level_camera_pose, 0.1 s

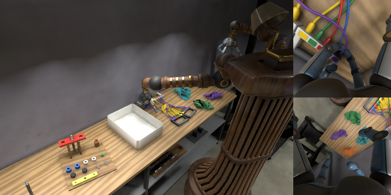R 781 643 1765, 0 100 0, -70 0 71, 163, tips 0 -148 155, 79 1 179, 0 35 132, -80 0 179. L 51 1152 1617, 5 100 3, 70 -1 -72, 163, tips 0 149 155, 12 13 178, 0 -34 132, -10 12 178. Base. Camera 1170, 3 54 84, 100 -5 0
R695661691500600500430500571163t500500500i500500500m500500500r500500500 L513788654505600503570499428163t500500500i500500500m500500500r500500500 B500500500

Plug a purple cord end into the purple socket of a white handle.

Ri501501500 L511788656504600505570501428163i482487490m500501500r516487491
